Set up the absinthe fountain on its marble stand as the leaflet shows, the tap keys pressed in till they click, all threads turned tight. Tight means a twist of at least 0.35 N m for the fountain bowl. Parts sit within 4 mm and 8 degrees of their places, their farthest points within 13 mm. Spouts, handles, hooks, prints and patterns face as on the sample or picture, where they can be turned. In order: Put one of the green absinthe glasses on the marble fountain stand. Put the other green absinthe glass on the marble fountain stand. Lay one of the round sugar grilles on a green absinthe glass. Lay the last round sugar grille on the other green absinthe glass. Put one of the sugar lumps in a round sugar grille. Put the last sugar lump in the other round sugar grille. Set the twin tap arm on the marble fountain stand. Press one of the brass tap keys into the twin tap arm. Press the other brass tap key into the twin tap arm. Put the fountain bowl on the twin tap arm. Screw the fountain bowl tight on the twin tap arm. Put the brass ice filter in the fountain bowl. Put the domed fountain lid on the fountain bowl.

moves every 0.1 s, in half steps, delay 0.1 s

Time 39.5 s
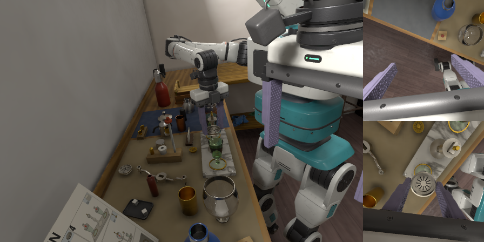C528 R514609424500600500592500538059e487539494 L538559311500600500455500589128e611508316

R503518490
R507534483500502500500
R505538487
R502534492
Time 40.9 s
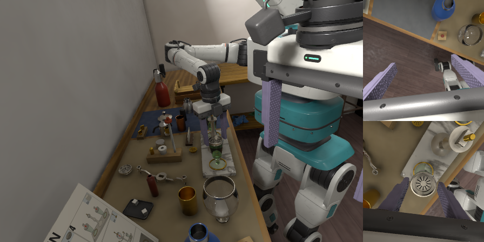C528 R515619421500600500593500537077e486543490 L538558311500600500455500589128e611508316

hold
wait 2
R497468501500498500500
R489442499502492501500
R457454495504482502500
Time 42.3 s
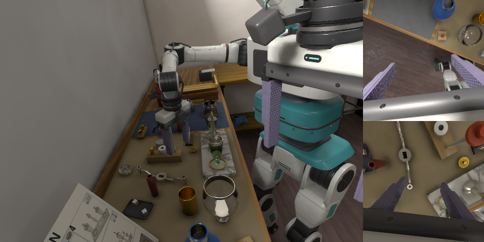C528 R476619417493600507566499575082e486545488 L538558311500600500455500589128e611508316

R400532508502468508500
R402530513502466508500
R402532518502466508500
R404532523502468508500
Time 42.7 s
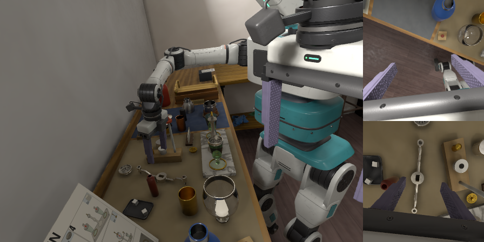C528 R454625419487599507545500590082e485549486 L538558311500600500455500589128e611508316

R405530528502468508500
R405528533501468510500
R408530536501468510500
R408530536501468507500
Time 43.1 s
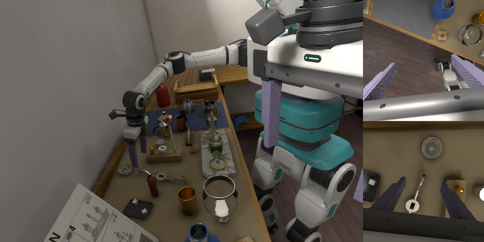C528 R433632426481598504521500598082e485553486 L538558311500600500455500589128e611508316

R410530536501470507500
R418526533500472509500
R430522528500474509500
R457514516500484504500
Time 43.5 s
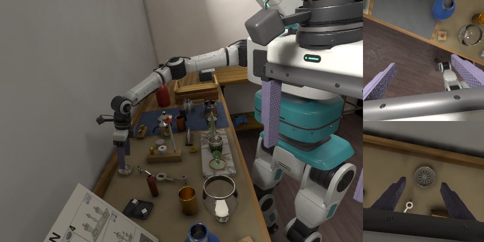C528 R414638434476597500499500600082e485559484 L538558311500600500455500589128e611508316

hold
hold
hold
hold
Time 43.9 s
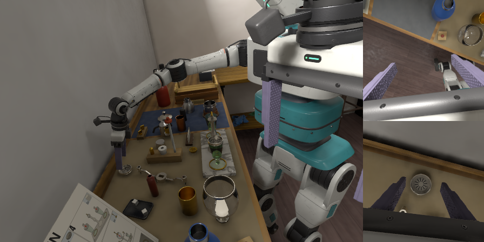C528 R410639435475597498494500600082e485561482 L538558311500600500455500589128e611508316

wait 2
R499500497
hold
R501500498
hold
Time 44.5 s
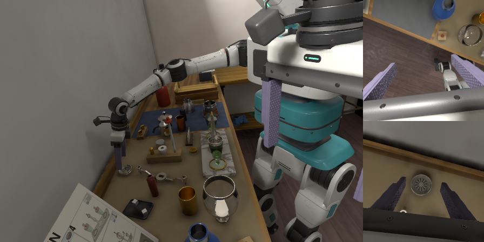C528 R410639435475597498495500600082e485561482 L538558311500600500455500589128e611508316

hold
R504516497
R507534495500500500497
R507540495
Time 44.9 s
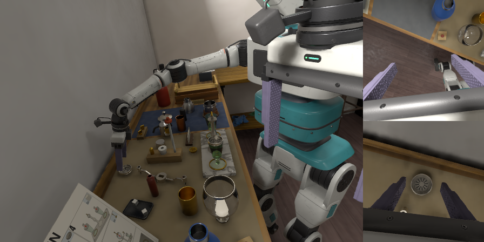C528 R411642434475597499495500600082e485561482 L538558311500600500455500589128e611508316

R504534497
R500528500499500502497
R500522500
R502512501500500500497
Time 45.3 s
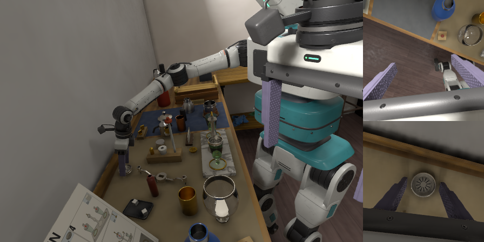C528 R412649434474597498495500600076e486565481 L538558311500600500455500589128e611508316

R500504500
hold
R500500500500500500497
hold
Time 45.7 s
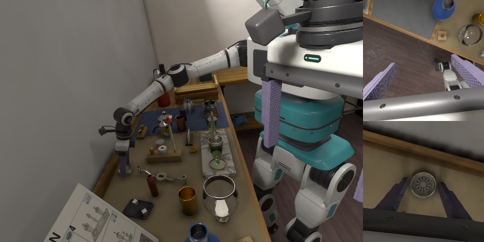C528 R412650434474597498495500600070e486566481 L538558311500600500455500589128e611508316

R500498500500500500497
hold
R500500500500500500497
hold
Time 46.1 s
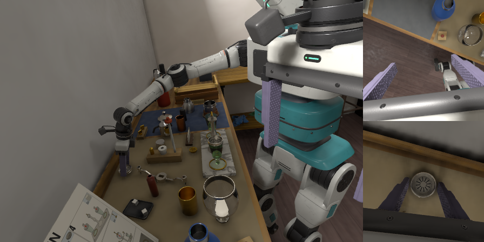C528 R412650434474597498495500600064e486566481 L538558311500600500455500589128e611508316

R500500500500500500497
hold
R500500500500500500497
hold
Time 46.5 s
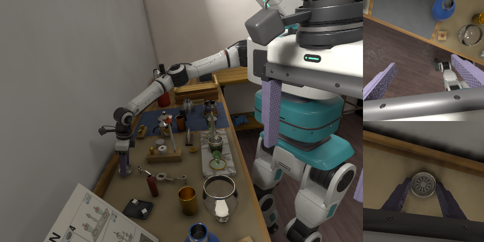C528 R412650434474597498495500600061e486566481 L538558311500600500455500589128e611508316

R498500499500500500497
hold
hold
hold
R502466501500504500500
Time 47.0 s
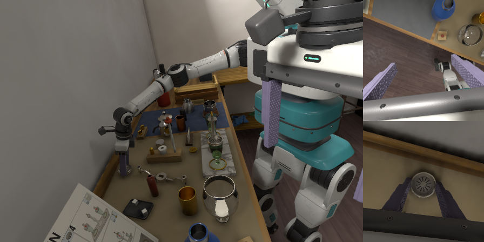C528 R412650434474597498495500600059e486566480 L538558311500600500455500589128e611508316

R502430501500508500500
R499406502500516500500
R502400501500524500500
R502404501500526500500
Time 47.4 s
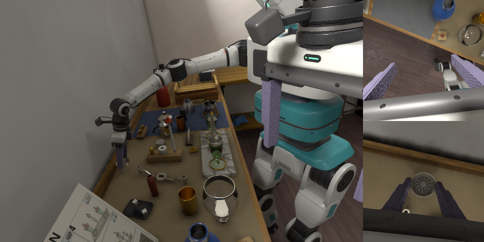C528 R412637434474597500501500600059e485559483 L538558311500600500455500589128e611508316

R501418503501524498500
R500454500501514498500
R500486500
hold
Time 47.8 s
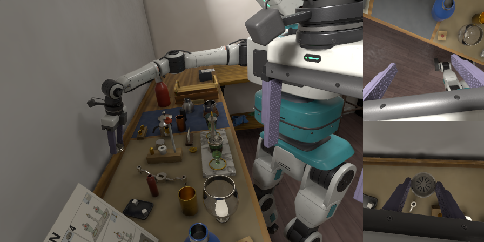C528 R412620434474597504517500598059e485551481 L538558311500600500455500589128e611508316

hold
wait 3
R499502502
hold
hold
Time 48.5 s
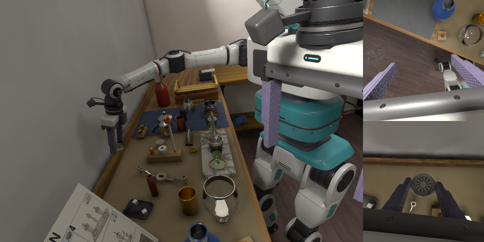C528 R412620434475597505518500598059e485551481 L538558311500600500455500589128e611508316

hold
B500500498
B500500490
B500500478
R501500503 B500500465
